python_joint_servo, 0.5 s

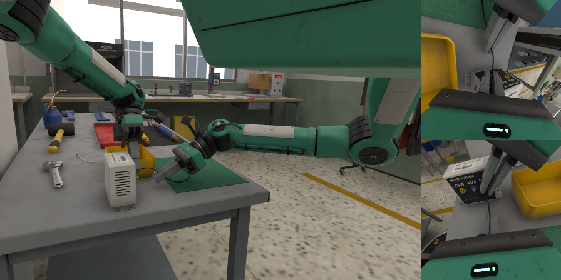R joints 18 28 -40 90 -95 50 -65, 546 -50 27, 17 85 -50, 98 -20 -2, 1. L joints 75 1 -110 51 -67 92 -53, 560 6 61, -57 11 -82, -80 16 58, 7. Torso joints 744. Base. Camera -74 249 296, 78 -58 -23, -59 -81 5
right.servo_j([0.317, 0.485, -0.690, 1.568, -1.653, 0.878, -1.138])
right.gripper.move(0.001)
left.servo_j([1.306, 0.014, -1.925, 0.883, -1.164, 1.612, -0.930])
left.gripper.move(0.007)
torso.move(0.744)
base.move(0.000, 0.000, 0.000)

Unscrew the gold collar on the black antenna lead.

right.servo_j([0.319, 0.483, -0.690, 1.562, -1.650, 0.880, -1.141])
right.gripper.move(0.000)
left.servo_j([1.427, 0.176, -2.003, 1.360, -1.476, 1.194, -0.593])
left.gripper.move(0.000)
base.move(0.000, 0.000, -0.001)
